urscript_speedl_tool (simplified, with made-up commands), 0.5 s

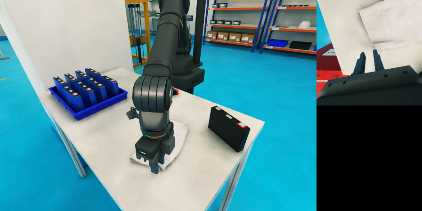R -18 380 287, 0 100 0, 49 0 87, 24. Camera 430, -2 54 84, 100 4 0

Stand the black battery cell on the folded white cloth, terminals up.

speedl(in_tool([-0.012, 0.019, -0.061, 0.00, 0.00, -0.34]), a=5)
rq_move(198)
